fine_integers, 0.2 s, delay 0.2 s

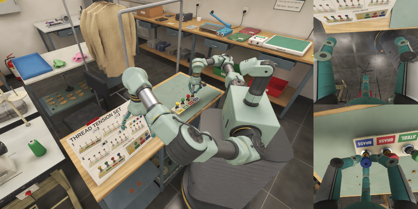R 289 -396 893, 0 0 -100, 94 35 0, 22, tips 0 -19 145, 17 9 146, -16 10 146. L 503 214 1125, 0 0 -100, -9 -100 0, 142, tips 0 82 147, 71 -41 147, -71 -41 147. Base. Camera 306 666 1664, 20 -73 -66, -97 -24 -3
28906,-39581,89296,17919,25762,17,2188,0,-1924,14536,1697,897,14600,-1557,980,14615,50315,21357,112492,-31375,1451,33,14210,0,8200,14657,7109,-4105,14653,-7109,-4105,14653,0,0,0

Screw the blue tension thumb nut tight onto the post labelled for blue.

28874,-39571,89368,14756,27717,30,2519,0,-2202,14546,1885,1030,14615,-1745,1124,14636,50287,21383,112502,-31385,1451,15,14210,0,8202,14656,7109,-4105,14653,-7109,-4105,14653,-2,1,-3
